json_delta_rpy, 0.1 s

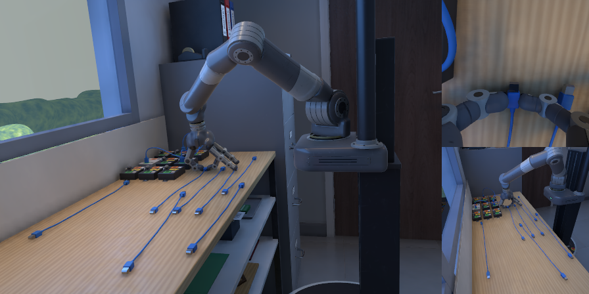R 542 -17 5, -4 -15 -99, -99 -14 7, 11, tips 0 -21 157, 30 122 159, 0 13 160, -30 122 159. Base. Camera -11 1330 378, 33 -92 -19, -94 -32 -9

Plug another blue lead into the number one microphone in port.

{"arm": {"position": {"x": 0.2, "y": 0.3, "z": 0.9}, "grip": 0.00, "index": {"index_x": 0.0, "index_y": -2.4, "index_z": 1.6}, "ring": {"ring_x": 0.0, "ring_y": -2.8, "ring_z": 2.1}}}
